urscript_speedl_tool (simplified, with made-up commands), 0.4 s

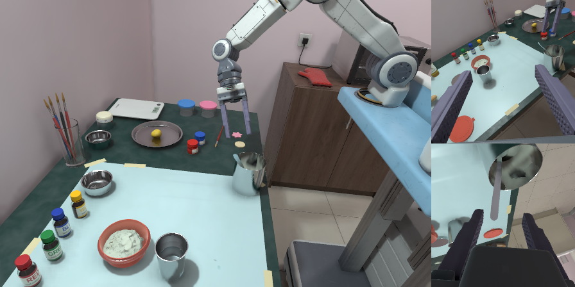R 101 401 674, 21 75 -62, 93 -36 -11, 49. L 326 174 254, -74 38 55, 63 11 77, 80. Camera 593, 5 55 83, 100 -9 0

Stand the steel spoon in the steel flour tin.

right: speedl(in_tool([-0.020, 0.042, -0.124, 0.00, 0.00, 0.00]), a=5)
right: rq_move(98)
left: speedl(in_tool([0.000, 0.000, 0.000, 0.00, 0.00, 0.00]), a=5)
left: rq_move(0)
